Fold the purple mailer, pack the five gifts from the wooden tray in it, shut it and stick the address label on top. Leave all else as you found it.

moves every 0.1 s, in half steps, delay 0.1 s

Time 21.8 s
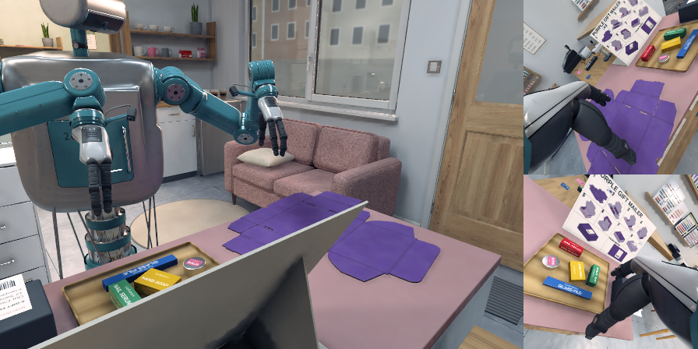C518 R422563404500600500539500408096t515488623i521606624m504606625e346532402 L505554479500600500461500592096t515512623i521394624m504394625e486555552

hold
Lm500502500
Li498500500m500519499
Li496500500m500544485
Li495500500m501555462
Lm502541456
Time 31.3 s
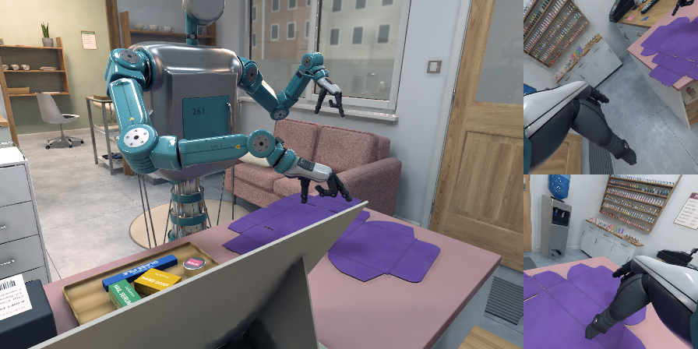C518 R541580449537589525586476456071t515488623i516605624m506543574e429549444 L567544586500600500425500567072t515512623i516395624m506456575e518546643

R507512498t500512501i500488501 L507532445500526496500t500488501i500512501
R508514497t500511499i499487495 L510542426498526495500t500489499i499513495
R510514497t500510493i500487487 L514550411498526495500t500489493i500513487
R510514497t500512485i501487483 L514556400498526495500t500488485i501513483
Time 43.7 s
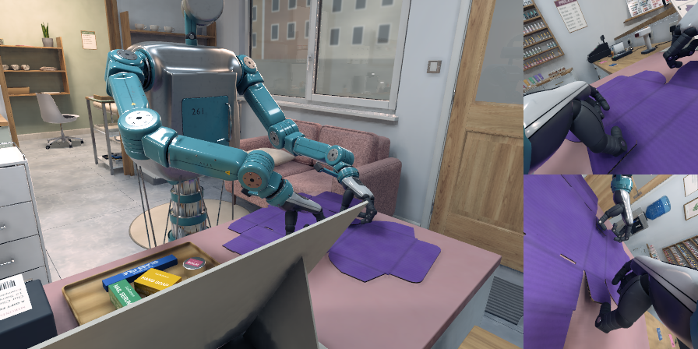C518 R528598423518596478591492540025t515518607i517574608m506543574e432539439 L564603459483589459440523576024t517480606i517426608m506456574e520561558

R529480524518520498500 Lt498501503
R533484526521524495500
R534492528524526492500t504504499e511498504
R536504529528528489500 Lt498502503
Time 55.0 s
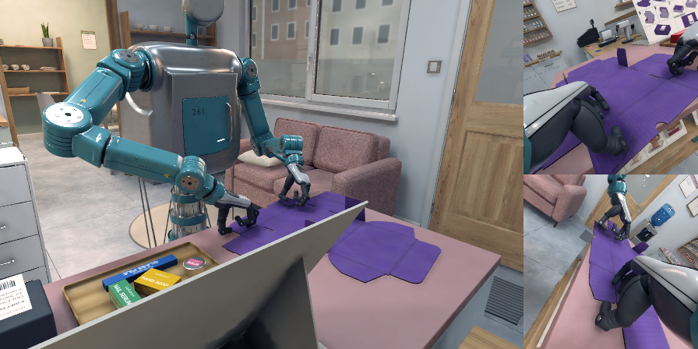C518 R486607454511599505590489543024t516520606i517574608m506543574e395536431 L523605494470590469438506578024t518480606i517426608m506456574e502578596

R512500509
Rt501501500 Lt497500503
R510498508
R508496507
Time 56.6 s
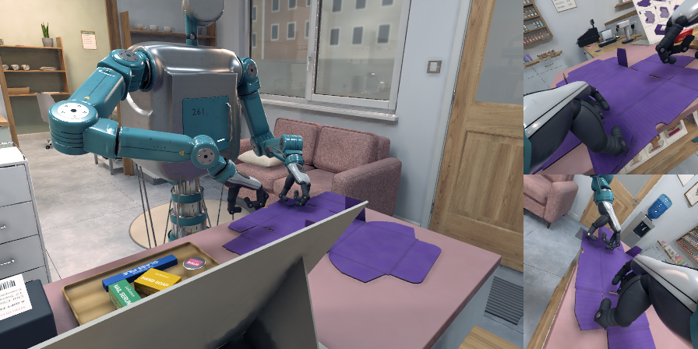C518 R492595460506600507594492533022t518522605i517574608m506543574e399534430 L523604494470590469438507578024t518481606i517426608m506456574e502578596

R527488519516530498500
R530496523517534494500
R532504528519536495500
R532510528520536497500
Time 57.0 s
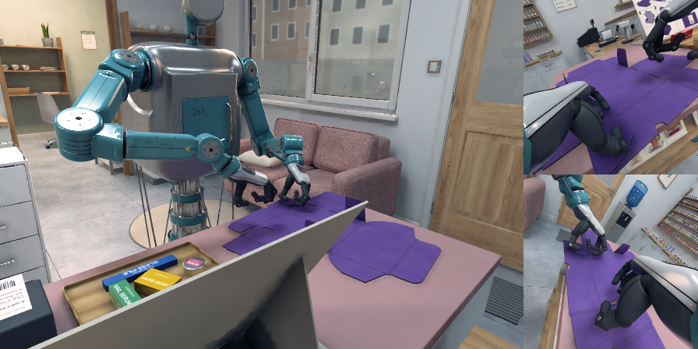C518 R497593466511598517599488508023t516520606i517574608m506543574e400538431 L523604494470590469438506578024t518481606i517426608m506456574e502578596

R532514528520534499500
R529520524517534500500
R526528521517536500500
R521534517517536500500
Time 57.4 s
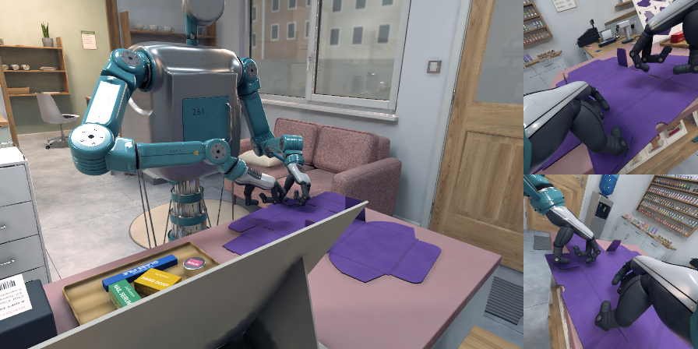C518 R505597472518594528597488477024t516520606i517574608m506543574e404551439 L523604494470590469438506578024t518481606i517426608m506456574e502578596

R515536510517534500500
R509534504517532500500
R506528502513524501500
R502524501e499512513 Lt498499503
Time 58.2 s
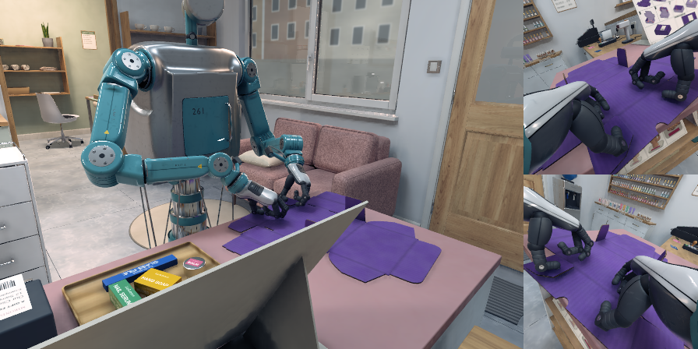C518 R507606475525591534589493454024t516520606i517574608m506543574e404560447 L523604494470590469438507578024t518481606i517426608m506456574e502578596

hold
hold
R503502497 Lt498498503
hold
R503502497
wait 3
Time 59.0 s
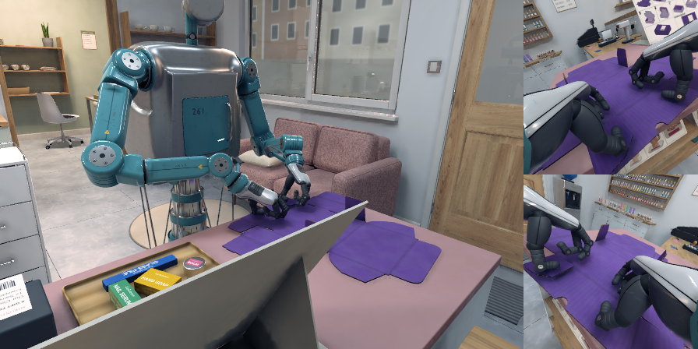C518 R507606474525591534589493455024t516520606i517574608m506543574e404560447 L523604494470590469438506578024t518480606i517426608m506456574e502578596

R497476492500502500500
R490448487500500500500
R481432477496490499500 Lt497499503
R473432466488476497500
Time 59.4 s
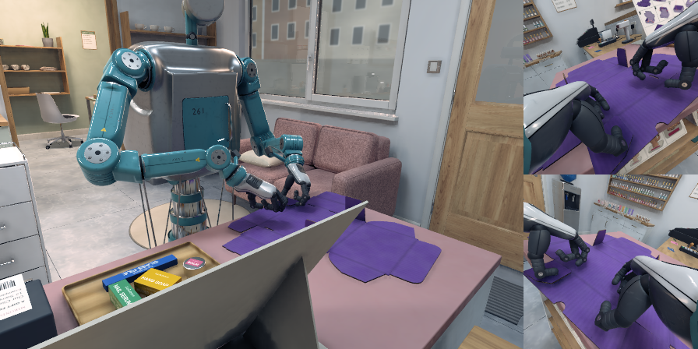C518 R505596472525591534590492457024t516520606i517574608m506543574e402555443 L523604494470590469438506578024t518480606i517426608m506456574e502578596

R460440454482464497500
R450456448477456497500
R453484451477452499500
R462510461476450501500
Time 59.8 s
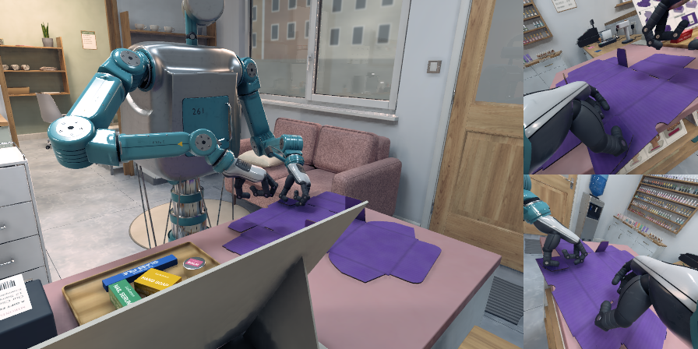C518 R496587463519595526597485483024t516520606i517574608m506543574e395543434 L523604494470590469438506578024t517480606i517426608m506456574e502578596

R466524467476450501500
R467530470474452500500
R472530474475452499500
R477532478477452499500
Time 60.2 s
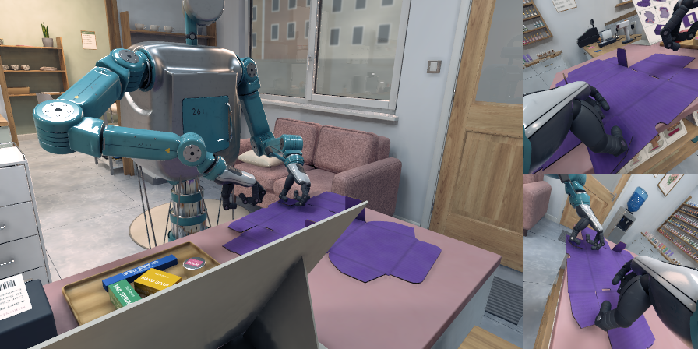C518 R488592456512599513597486521024t516520606i517574608m506543574e391534430 L523604494470590469438506578024t517480606i517426608m506456574e502578596

R482540484484466502500e508494497
R491542490491484501500 Lt498499502
R498528495496494500500
R499512497
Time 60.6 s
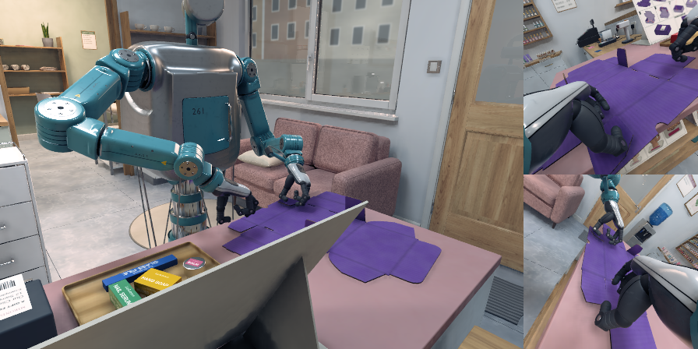C518 R485600453510599505590489542024t516520606i517574608m506543574e392533430 L523604494470590469438506578024t518480606i517426608m506456574e502578596

hold
hold
R517504507501504503500
R529502518502508507500
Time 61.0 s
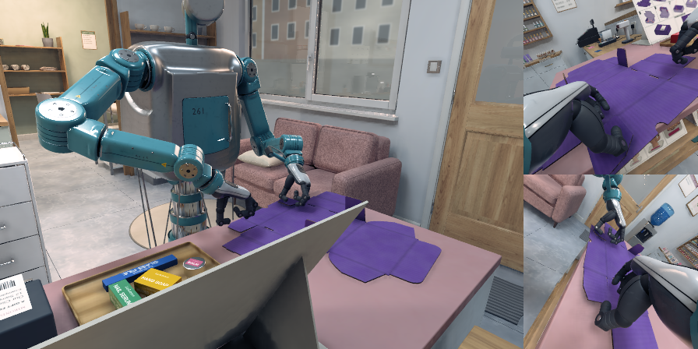C518 R485600453509599504590490542024t516520606i517574608m506543574e392533430 L523605494470590469438506578024t518480606i517426608m506456574e502578596

R537482527506514507500
R538462530509520504500
R535464527512526503500
R530478523515530500500
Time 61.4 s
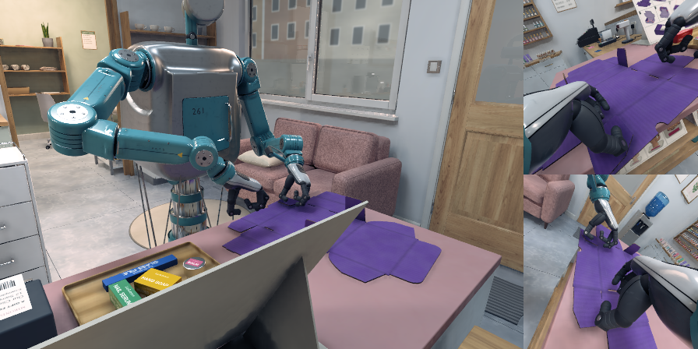C518 R493595460506599509596491527024t516520606i517574608m506543574e399535430 L523605494470590469438506578024t518480606i517426608m506456574e502578596

R528492522519532497500
R531500525520534493500
R533506526519536495500
R532510528520536499500
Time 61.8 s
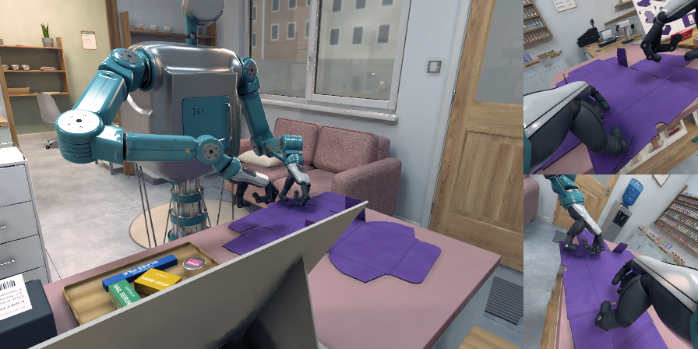C518 R499593465512597519599487505024t516520606i517574608m506543574e400540432 L523605494470590469438506578024t518480606i517426608m506456574e502578596

R530518527519536501500
R527524524517536500500
R523532518517534500500 Lt497498502
R519536512517534500500
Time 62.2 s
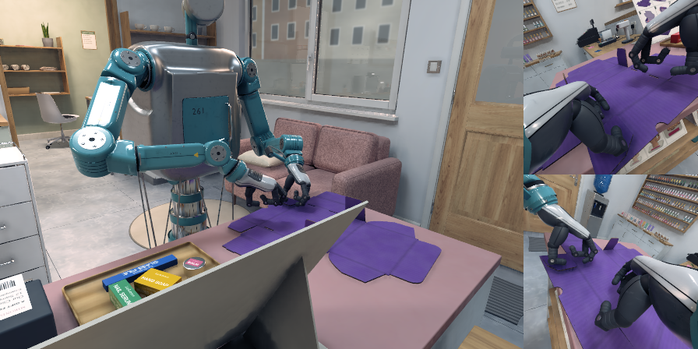C518 R505597471518594529597488477024t516520606i517574608m506543574e403550438 L523605494470590469438506578024t518480606i517426608m506456574e502578596

R512534507517534500500
R507530503514530501500
R504528501508518501500
R503522499
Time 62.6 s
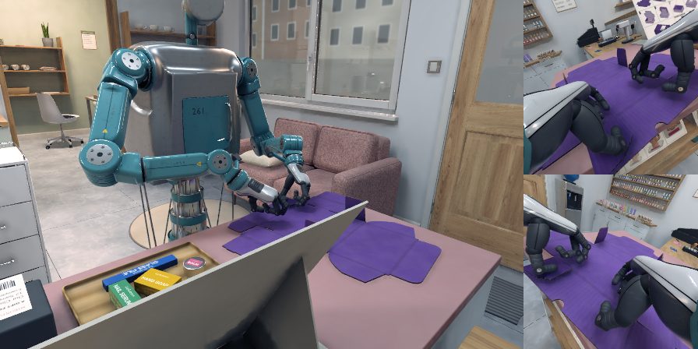C518 R507604473525590535588493454024t516520606i517574608m506543574e403560447 L523605494470590469438506578024t518480606i517426608m506456574e502578596

R503514499
Re501496496
hold
hold
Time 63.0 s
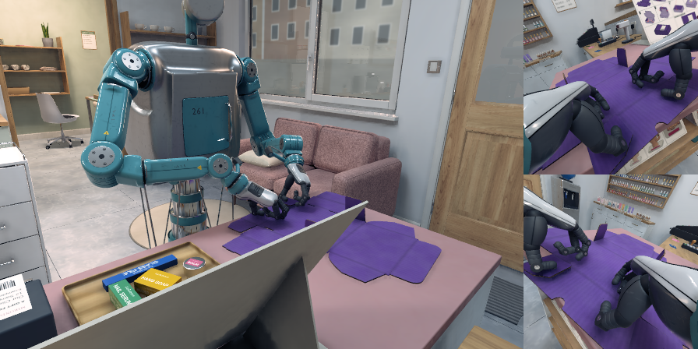C518 R507606473525590534588493454024t516520606i517574608m506543574e403560448 L523605494470590469438506578024t518480606i517426608m506456574e502578596

R496476494
R491448486500498500500
R482432476496488499500
R473432466488476497500
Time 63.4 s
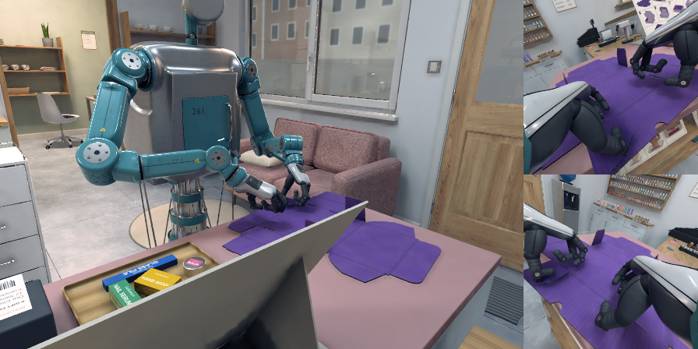C518 R506598472525591534589493455024t516520606i517574608m506543574e402558445 L523605494470590469438506578024t518480606i517426608m506456574e502578596

R460440454482464497500
R450456446477454497500
R453484451477450499500 Lt498499503
R462510461477450499500
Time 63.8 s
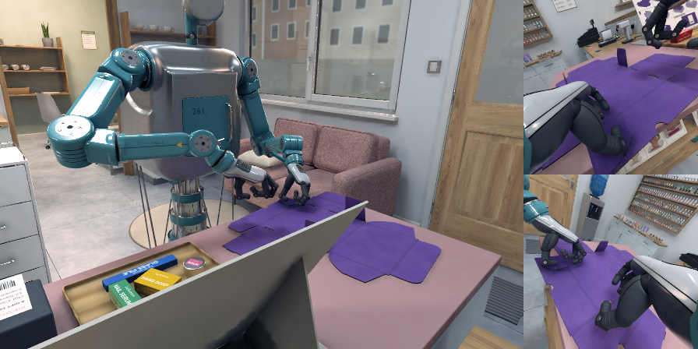C518 R495587461517595525598485488024t516520606i517574608m506543574e393540433 L523605494470590469438507578024t517480606i517426608m506456574e502578596

R468524468475452499500
R469530470474452500500
R472530474474450500500
R475532477476454501500
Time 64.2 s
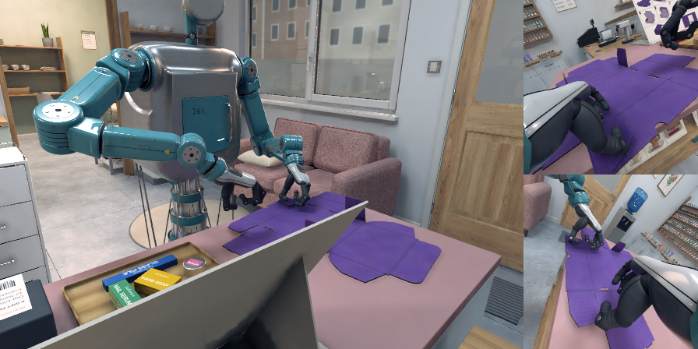C518 R488593454511599511595486527024t516520606i517574608m506543574e391533430 L523605494470590469438506578024t518480606i517426608m506456574e502578596

R482540484483468500500 Lt497499503
R491542490491482501500
R496528494
R499512497
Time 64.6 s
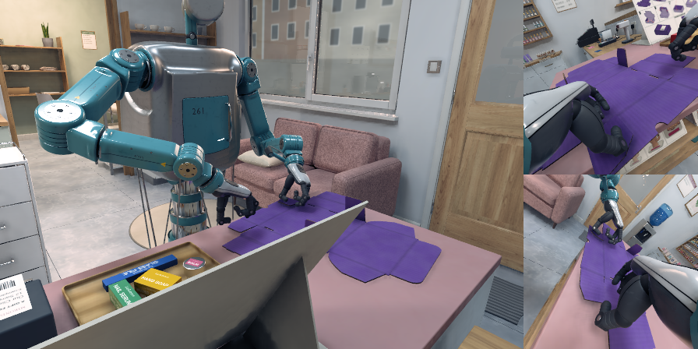C518 R485600452510599505590489542024t516520606i517574608m506543574e391534430 L523605494470590469438506578024t518480606i517426608m506456574e502578596

hold
hold
R515504510501504503500
R529502524502508507500
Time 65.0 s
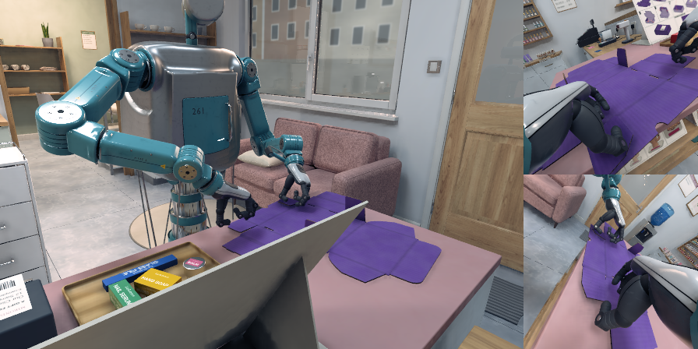C518 R485600452509599505590490542024t516520606i517574608m506543574e391535431 L523605494470590469438506578024t517480606i517426608m506456574e502578596

R537482532503514508500e536502497
R536462534509522506500e527496496
R532464528513526501500
R530476523516530498500
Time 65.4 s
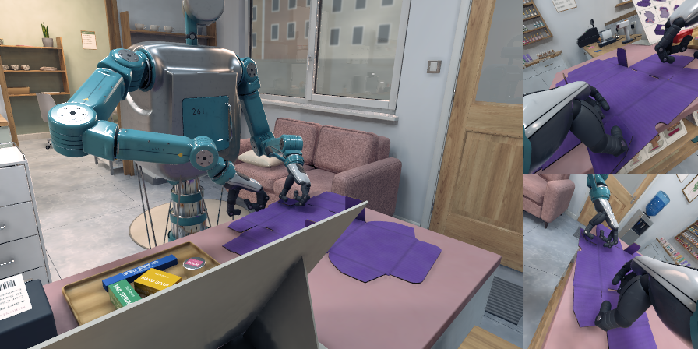C518 R493595460506599509596491527024t516520606i517574608m506543574e399536430 L523605494470590469438506578024t517480606i517426608m506456574e502578596

R530492523519532497500
R531502525520534493500
R533506526519536495500
R533510526518536498500
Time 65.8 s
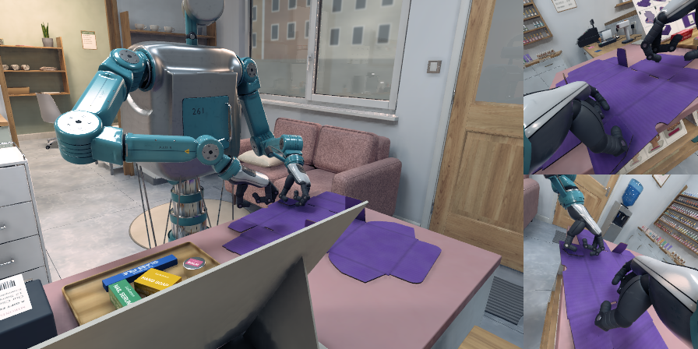C518 R499594466513597521599486501024t516520606i517574608m506543574e400542434 L523605494470590469438506578024t517480606i517426608m506456574e502578596

R531518525519536501500
R529526524519536501500
R522532520517534500500
R518534514517534500500 Lt498498502
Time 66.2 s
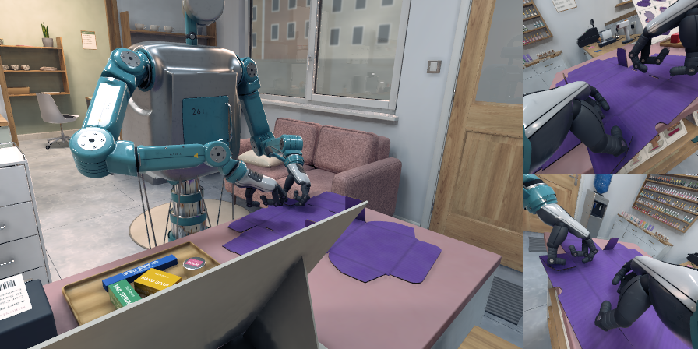C518 R505597471518594529597488477024t516520606i517574608m506543574e403550439 L523605494470590469438506578024t517480606i517426608m506456574e502578596

R512534507517534500500
R507532503514530501500
R504528500508518501500
R503522499
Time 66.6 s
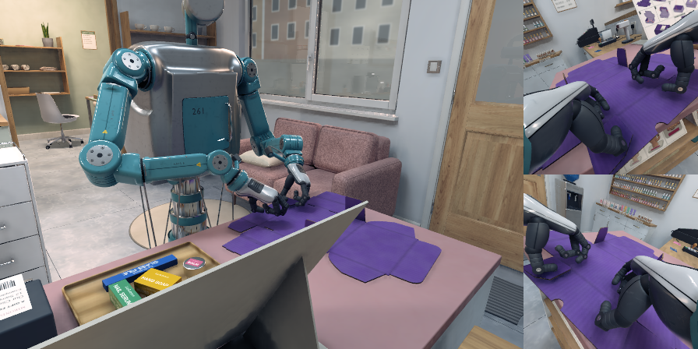C518 R507604473525590535588493454024t516520606i517574608m506543574e403560448 L523605494470590469438506578024t517480606i517426608m506456574e502578596

R503512499
hold
hold
R501502498 Lt498499503
R501502498498496499500
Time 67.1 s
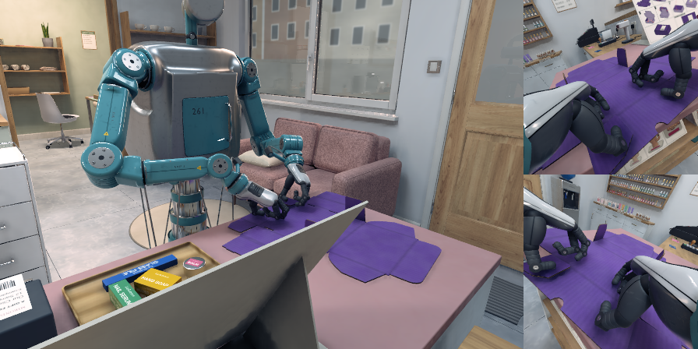C518 R507606473525590534588493454024t516520606i517574608m506543574e403561448 L523605494470590469438506578024t517480606i517426608m506456574e502578596

R499498497489478500500
R495494496479458498500
R493488495475450497500
R491488496473448498500e517444453
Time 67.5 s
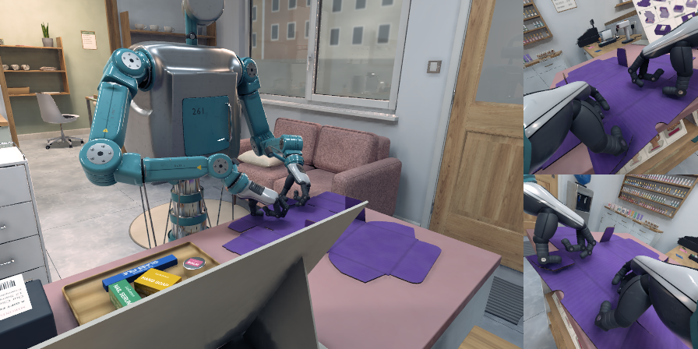C518 R507605473521593530594489469024t516520606i517574608m506543574e404557444 L523605494470590469438506578024t518480606i517426608m506456574e502578596

R491488496473448498500
R490486494475448499500
R486486492475448499500
R481486488475450499500
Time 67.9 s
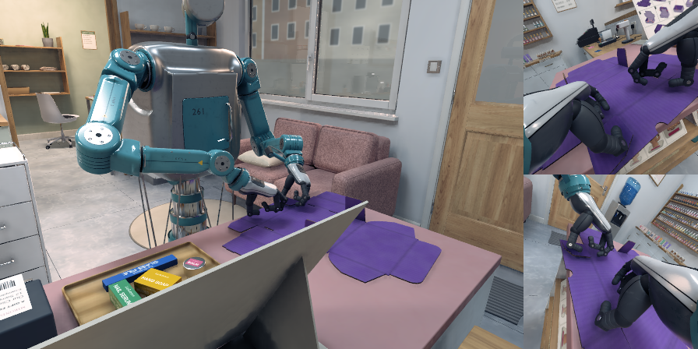C518 R504602472513598516598485515024t516520606i517574608m506543574e408543434 L523605494470590469438506578024t518480606i517426608m506456574e502578596

R467490470481460499500
R453494451487472499500
R441504432494484500500
R436514423
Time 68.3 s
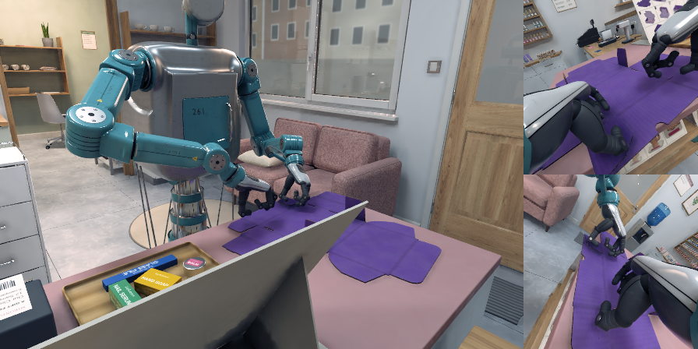C518 R497600465512599506591487540024t516520606i517574608m506543574e405535430 L523605494470590469438506578024t518480606i517426608m506456574e502578596

R450526437
R470538460
R490534483
R498524495
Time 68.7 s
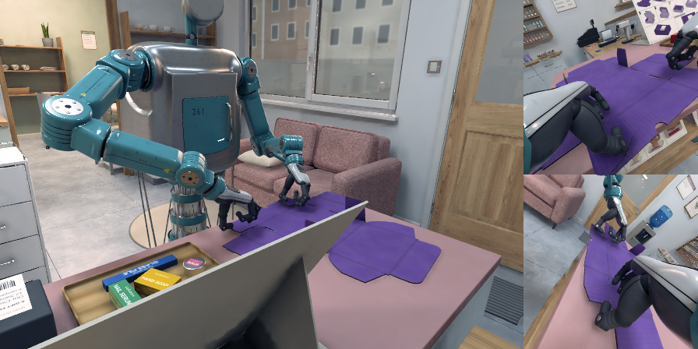C518 R485606452511599506590487542024t516520606i517574608m506543574e395533429 L523605494470590469438506578024t518480606i517426608m506456574e502578596

R503514499
R502512501
Rt500500501
Lt497499502
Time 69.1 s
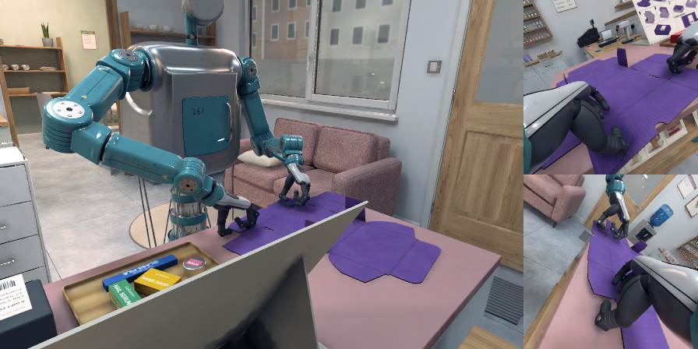C518 R486607452511599505590487542023t516520606i517574608m506543574e395533429 L523605494470590469438507578024t518480606i517426608m506456574e502578596

hold
Ri499501500
hold
R503508503503500497500t500499502
R506504507505500493500
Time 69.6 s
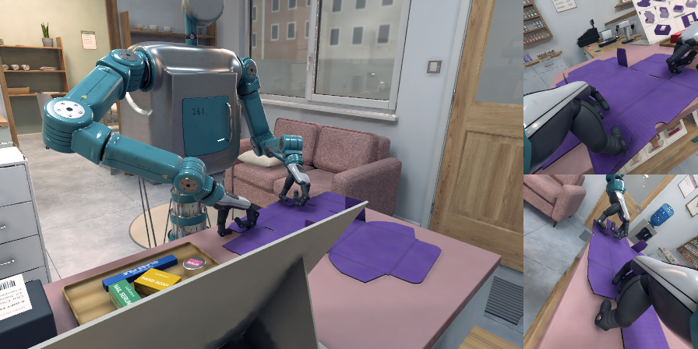C518 R486607452512599505590487542024t516520606i516574608m506543574e395533429 L523605494470590469438507578024t518480606i517426608m506456574e502578596

R509504510505500493500
R510504513504500495500i500499500
R509504510 Lt498500503
R504502506t501499501 Lt497500503
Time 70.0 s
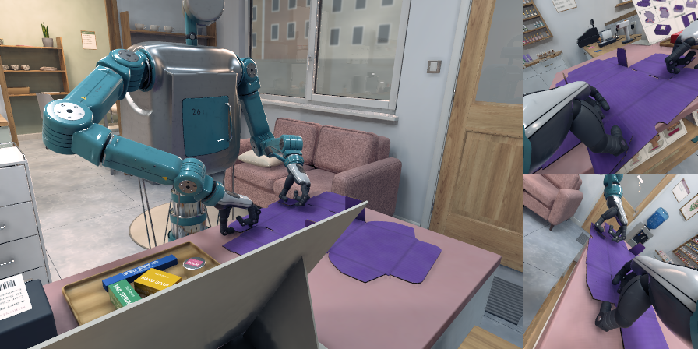C518 R487607454515599507589483542024t516519607i516574608m506543574e395534430 L523605494470590469438507578024t518480606i517426608m506456574e502578596

R503500503501500498500
R503498503t501500500
R503492503499500502500
R504488501
